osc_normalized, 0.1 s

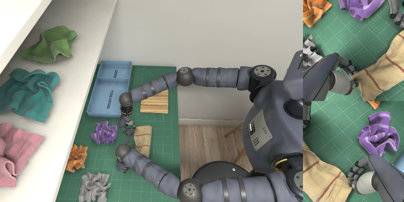R 641 -181 805, -55 0 -84, 82 22 -54, 0, tips 15 41 123, 23 56 124, 7 55 124, -11 42 58, -22 41 52. L 621 22 805, -55 -4 -84, -83 15 53, 1, tips 16 -40 123, 24 -57 125, 7 -56 124, -10 -42 58, -22 -42 52. Base. Camera 513 447 1840, 3 -63 -78, -100 -4 0

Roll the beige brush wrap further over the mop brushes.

[-0.001, 0.003, -0.012, 0.012, -0.006, 0.001, 1.00, 0.000, 0.000, 0.000, 0.000, 0.000, 0.000, 0.000, 0.000, 0.000, 0.000, 0.000, 0.000, 0.000, 0.000, 0.000, -0.003, 0.004, -0.012, 0.009, -0.022, 0.000, 1.00, 0.000, 0.000, 0.000, 0.000, 0.000, 0.000, 0.000, 0.000, 0.000, 0.000, 0.000, 0.000, 0.000, 0.000, 0.000, 0.000, 0.000, 0.000]
